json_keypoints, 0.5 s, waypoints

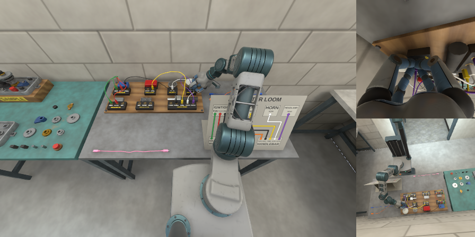R 695 81 904, 26 52 -81, -54 78 33, 11, tips 0 -11 154, 6 0 153, 0 19 157, -15 0 157. Base. Head 2 56. Camera 8 165 1536, 56 2 -83, 3 -100 0
{"arm": {"points": [664.2, 19.0, 1001.7, 703.6, 69.1, 898.8, 686.7, 93.6, 909.1], "thumb": [0.0, -11.5, 154.5], "index": [6.3, 0.0, 153.2], "middle": [0.0, 19.0, 157.2], "ring": [-15.0, 0.0, 156.7]}, "base": [0.0, 0.0, 0.000], "head": [0.032, 0.982]}

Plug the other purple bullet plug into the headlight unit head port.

{"arm": {"points": [665.7, 17.8, 1001.3, 702.1, 72.8, 900.5, 691.0, 88.6, 907.3], "thumb": [0.0, -2.4, 149.4], "index": [-6.9, 0.0, 145.0], "middle": [0.0, -5.2, 144.1], "ring": [7.3, 0.0, 143.8]}, "base": [0.3, 0.0, 0.001]}
